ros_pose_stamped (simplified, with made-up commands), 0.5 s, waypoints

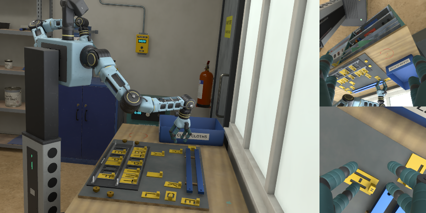R 392 -539 76, 8 20 -98, 91 -41 -1, 42, tips 19 -29 131, 19 29 131, -19 29 131, -19 -29 131. L 301 139 445, -1 -34 -94, 100 0 0, 112, tips 19 66 131, 19 -66 131, -19 -66 131, -19 66 131. Base. Camera -993 -1516 652, 75 61 -23, 64 -76 7
right_pose: {position: {x: 0.3921, y: -0.5386, z: 0.0757}, orientation: {x: -0.835, y: -0.541, z: -0.086, w: 0.062}}
right_gripper: {position: 0.0420}
right_thumb: {thumb_x: 0.0186, thumb_y: -0.0290, thumb_z: 0.1311}
right_index: {index_x: 0.0186, index_y: 0.0292, index_z: 0.1313}
right_middle: {middle_x: -0.0186, middle_y: 0.0291, middle_z: 0.1308}
right_ring: {ring_x: -0.0186, ring_y: -0.0287, ring_z: 0.1308}
left_pose: {position: {x: 0.3014, y: 0.1394, z: 0.4446}, orientation: {x: 0.697, y: 0.695, z: -0.124, w: 0.121}}
left_gripper: {position: 0.1117}
left_thumb: {thumb_x: 0.0186, thumb_y: 0.0661, thumb_z: 0.1310}
left_index: {index_x: 0.0186, index_y: -0.0661, index_z: 0.1310}
left_middle: {middle_x: -0.0186, middle_y: -0.0661, middle_z: 0.1310}
left_ring: {ring_x: -0.0186, ring_y: 0.0661, ring_z: 0.1310}
base: {forward: 0.0000, left: 0.0000, turn_left: 0.000}

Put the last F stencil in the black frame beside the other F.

right_pose: {position: {x: 0.4625, y: -0.5876, z: 0.0568}, orientation: {x: -0.933, y: -0.340, z: -0.112, w: 0.044}}
right_gripper: {position: 0.0418}
right_thumb: {thumb_x: 0.0186, thumb_y: -0.0291, thumb_z: 0.1311}
right_index: {index_x: 0.0186, index_y: 0.0293, index_z: 0.1313}
right_middle: {middle_x: -0.0186, middle_y: 0.0293, middle_z: 0.1308}
right_ring: {ring_x: -0.0186, ring_y: -0.0291, ring_z: 0.1308}
left_pose: {position: {x: 0.3020, y: 0.1392, z: 0.4445}, orientation: {x: 0.697, y: 0.695, z: -0.126, w: 0.120}}
base: {forward: 0.0000, left: 0.0000, turn_left: 0.001}
